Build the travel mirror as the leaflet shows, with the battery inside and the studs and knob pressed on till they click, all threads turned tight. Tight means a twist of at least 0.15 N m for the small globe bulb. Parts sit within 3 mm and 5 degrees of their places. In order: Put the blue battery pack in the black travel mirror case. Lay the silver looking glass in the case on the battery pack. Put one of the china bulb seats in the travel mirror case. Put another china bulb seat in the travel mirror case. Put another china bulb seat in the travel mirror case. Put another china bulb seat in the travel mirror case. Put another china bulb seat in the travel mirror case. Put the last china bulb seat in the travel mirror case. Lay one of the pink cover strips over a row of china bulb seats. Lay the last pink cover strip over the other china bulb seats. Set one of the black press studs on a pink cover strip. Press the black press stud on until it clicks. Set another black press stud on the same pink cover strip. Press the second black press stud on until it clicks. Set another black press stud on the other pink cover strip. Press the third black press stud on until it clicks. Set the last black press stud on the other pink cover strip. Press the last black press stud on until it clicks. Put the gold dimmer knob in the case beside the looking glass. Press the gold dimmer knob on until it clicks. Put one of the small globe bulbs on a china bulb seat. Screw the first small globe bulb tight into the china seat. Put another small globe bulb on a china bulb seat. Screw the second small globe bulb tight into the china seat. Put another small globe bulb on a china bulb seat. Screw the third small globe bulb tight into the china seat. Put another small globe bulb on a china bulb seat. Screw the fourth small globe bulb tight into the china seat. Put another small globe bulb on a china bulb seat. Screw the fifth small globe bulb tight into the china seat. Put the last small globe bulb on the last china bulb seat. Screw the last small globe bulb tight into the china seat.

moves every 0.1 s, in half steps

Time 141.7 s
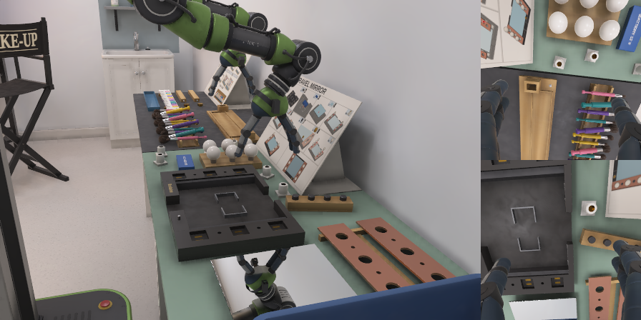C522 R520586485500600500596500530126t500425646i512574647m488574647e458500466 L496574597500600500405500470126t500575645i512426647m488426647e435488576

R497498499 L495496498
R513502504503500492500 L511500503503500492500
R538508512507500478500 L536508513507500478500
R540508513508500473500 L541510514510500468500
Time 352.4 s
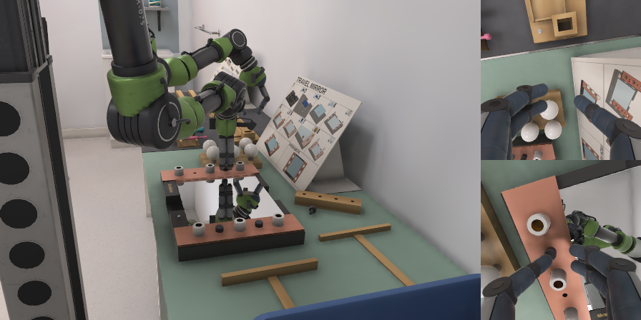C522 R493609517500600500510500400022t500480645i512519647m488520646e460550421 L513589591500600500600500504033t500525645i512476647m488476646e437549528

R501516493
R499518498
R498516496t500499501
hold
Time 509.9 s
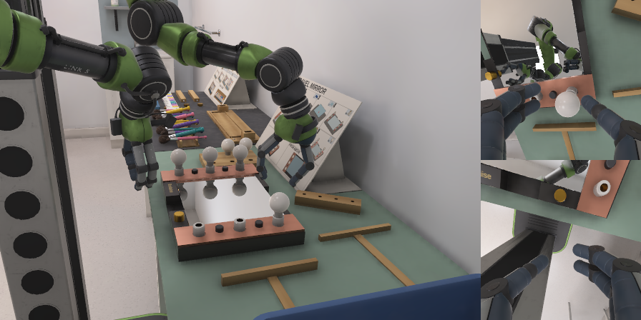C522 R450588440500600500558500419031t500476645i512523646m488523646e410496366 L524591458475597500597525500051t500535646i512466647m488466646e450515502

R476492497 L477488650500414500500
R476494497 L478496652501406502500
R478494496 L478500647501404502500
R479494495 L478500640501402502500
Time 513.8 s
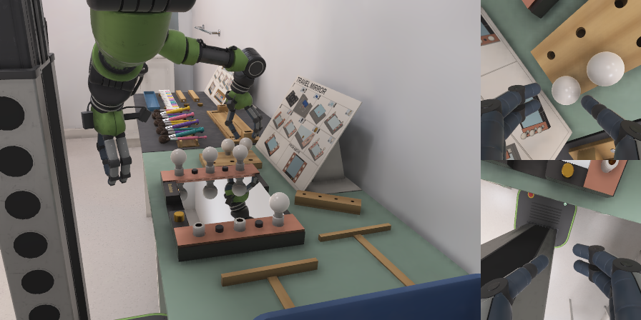C522 R438584438500600500558500419031t500476645i512523646m488523646e477491351 L508605570523597489413526541051t500535646i512466647m488466646e438520531

L497542499
L497532499
L497520499
hold
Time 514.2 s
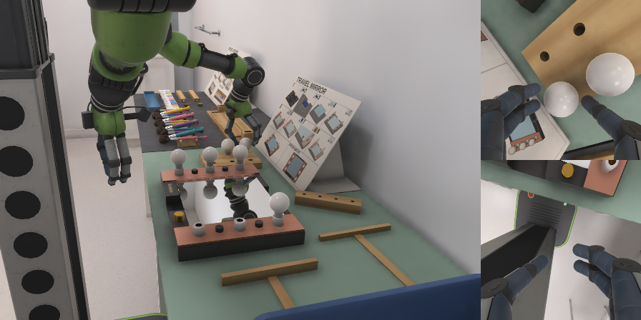C522 R438584438500600500558500419031t500476645i512523646m488523646e477491351 L508612570524597489413526541051t500535646i512466647m488466646e440519532

hold
hold
Lt500495500i500504500m500504501
Li500505500
Lt500495500i500505500m500505500
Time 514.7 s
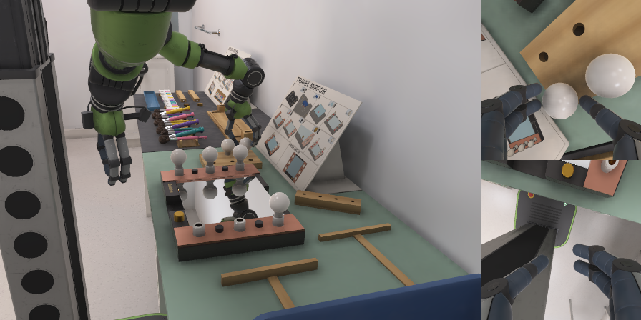C522 R438584438500600500558500419031t500476645i512523646m488523646e477491351 L508612570524597489413526541046t500532646i512469647m488469647e440519532

Lt500494500i500505500m500506500
Lt500494500i500505500m500506500
Lt500499500i500505500m500501500
Lt500496499i500503499m500503499
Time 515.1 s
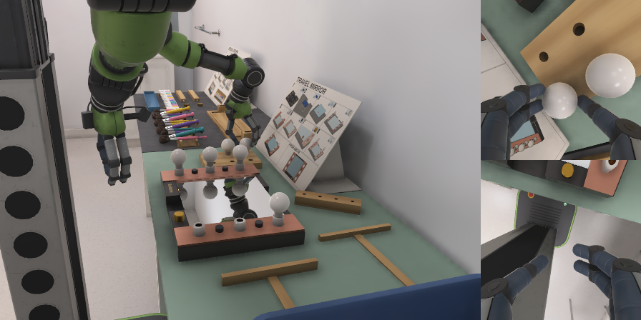C522 R438584438500600500558500419031t500476645i512523646m488523646e477491351 L508612570524597489413526541040t500529646i512472647m488472647e440519532

Lt500492497i500505498m500506498
L498498501t500488496i500507498m500508498
L498492501t500489497
L498484501i500508498m500509498
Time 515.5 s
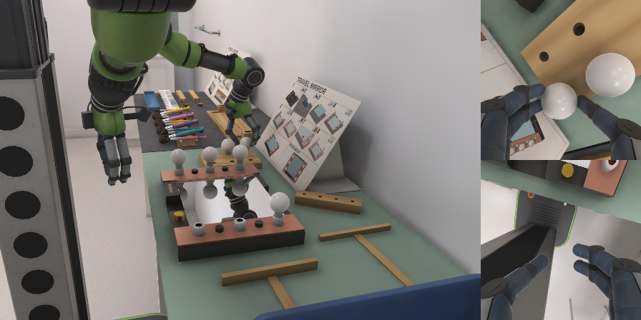C522 R438584438500600500558500419031t500476645i512523646m488523646e477491351 L508611570524596489413526541038t500527645i512472647m488472647e440519532

L498476501
L497466499501498497500
L497448495505496488500
L494430485510492477500
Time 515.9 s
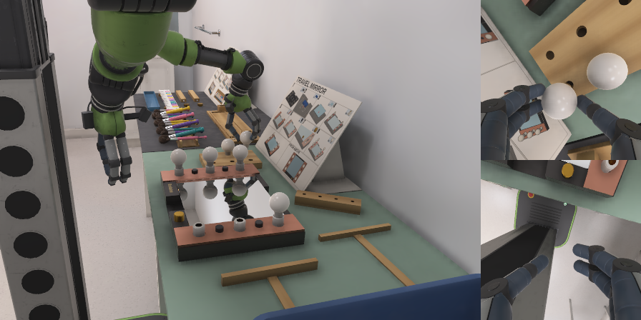C522 R438584438500600500558500419031t500476645i512523646m488523646e477491351 L508606570526596490413527540038t500527645i512472646m488472647e436520530

L493408470515484463500
L491390453513478455500
L490382429508472451500
L489390402501472454500
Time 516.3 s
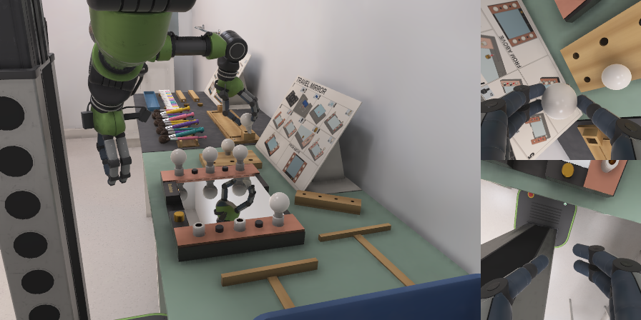C522 R438584438500600500558500419031t500476645i512523646m488523646e477491351 L507587561551586503418547532038t500527645i512472646m488472647e418522520

L491424374492474463500
L491458353483478473500
L492486342477482483500
L492496337473482487500
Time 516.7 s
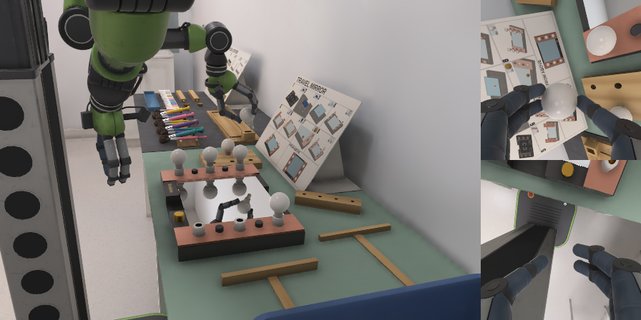C522 R438584437500600500558500419031t500476645i512523646m488523646e477491351 L506579537563578504423561517038t500527645i512472646m488472647e401520518

L491500336469482493500
L490500334469482496500
L490500334470482502500
L492500335469482505500
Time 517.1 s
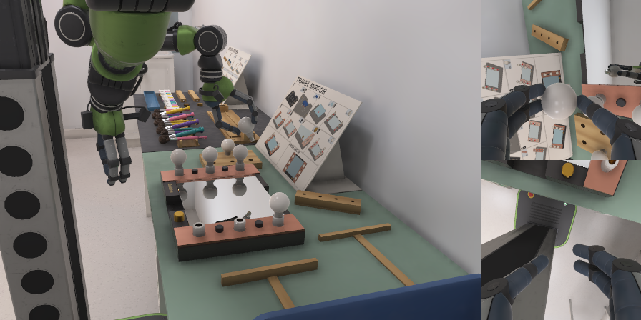C522 R438584438500600500558500419031t500476645i512523646m488523646e477491351 L505579509564577499423564497038t500527645i512472646m488472647e398519525

L492500335471480509500
L492500335471478513500
L492500333475478517500
L493500332477476521500
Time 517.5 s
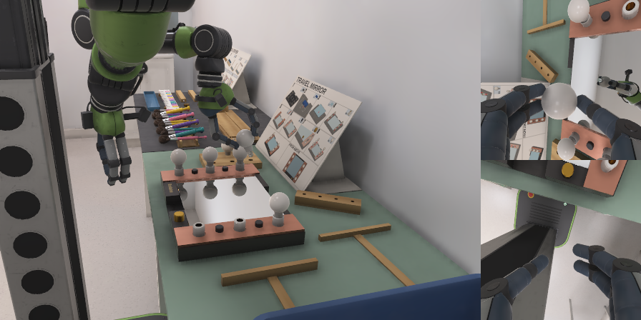C522 R438584438500600500558500419031t500476645i512523646m488523646e477491351 L504579481559581495421557478038t500527645i512472646m488472647e407521528

L493502332481476524500
L492506335485478528500
R498500501 L494524350493478533500
L495544369502480538500
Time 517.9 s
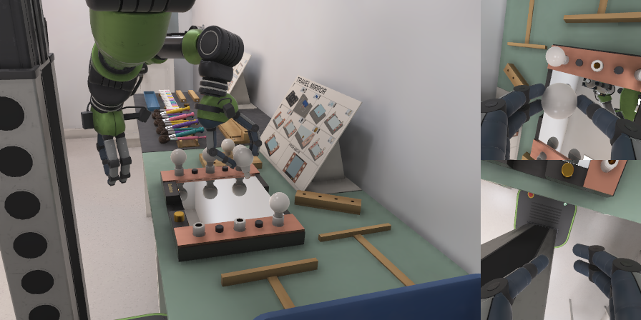C522 R438584437500600500558500419031t500476645i512523646m488523646e477491351 L503581454546589497417542463038t500527645i512472646m488472647e424522519

L499562399511482539500
L500570426518484538500
L498564454516488530500
L496554475513492520500
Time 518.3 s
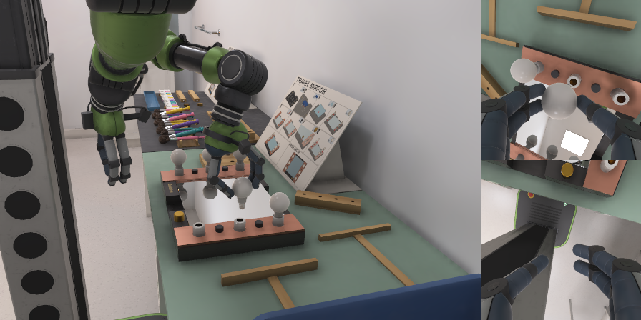C522 R438584437500600500558500419031t500476645i512523646m488523646e477491351 L503593442526596509414528458038t500527645i512472646m488472647e440518503

L495534491
hold
hold
hold
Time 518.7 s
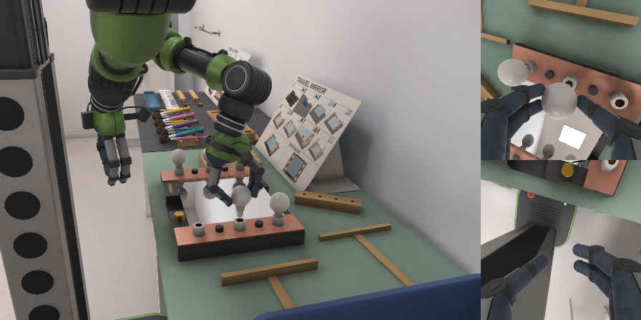C522 R438584438500600500558500419031t500476645i512523646m488523646e477491351 L503596441524596511413526458038t500527645i512472646m488472647e444516500

hold
hold
L499500498
L498502496
L496504497
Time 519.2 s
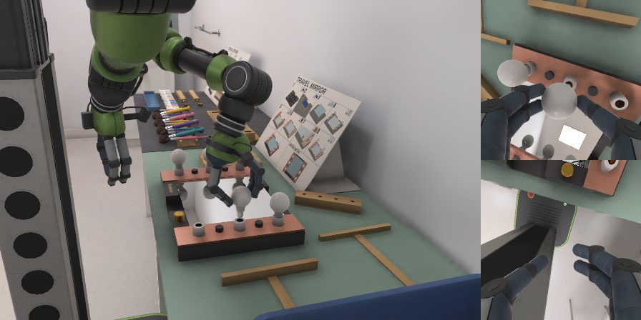C522 R438584437500600500558500419031t500476645i512523646m488523646e477491351 L503597441524596511413526458038t500527645i512472646m488472647e444516500

L497508499498500501500
L498510501
L498512501
L498512501
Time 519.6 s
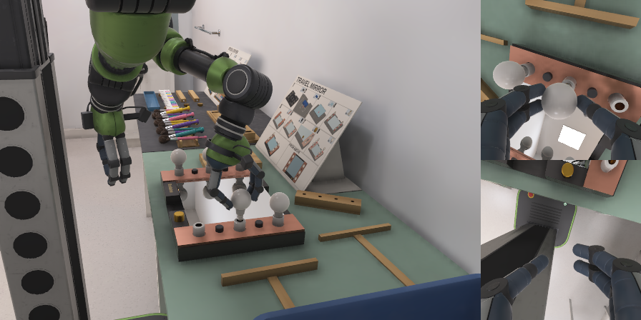C522 R438584437500600500558500419031t500476645i512523646m488523646e477491351 L503598441523597511413526458038t500527645i512472646m488472647e445516499

L498512501
L496512502
L496512502
L498508501
